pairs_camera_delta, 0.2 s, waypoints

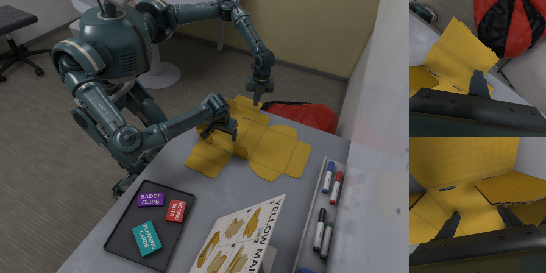R 74 -10 1070, 15 42 89, -88 -36 32, 84. L 223 -148 1180, -3 69 72, 100 5 0, 0. Base. Camera 1531, 3 -69 -72

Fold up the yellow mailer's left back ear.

R: position x=+0 y=+9 z=+10 rotation rx=-0.5 ry=-0.1 rz=+0.1 grip=-1 | L: position x=+40 y=+22 z=-6 rotation rx=+0.0 ry=-5.6 rz=-6.1 grip=+1 | base forward=+0 left=+0 turn_left=+0.1
